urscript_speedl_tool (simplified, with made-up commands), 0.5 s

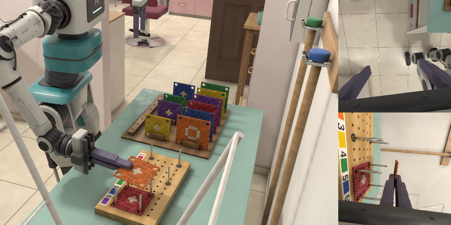R -83 653 862, 93 7 -36, 4 -100 -9, 5. L -118 553 1850, 0 100 0, -17 0 -99, 128. Base. Camera 775, 3 48 88, 100 -6 0

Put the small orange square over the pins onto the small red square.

right: speedl(in_tool([-0.033, -0.031, -0.003, -0.10, 0.15, -0.13]), a=5)
right: rq_move(254)
left: speedl(in_tool([0.000, 0.000, 0.000, 0.00, 0.00, 0.00]), a=5)
left: rq_move(0)
set_base([0.000, 0.000, 0.000])
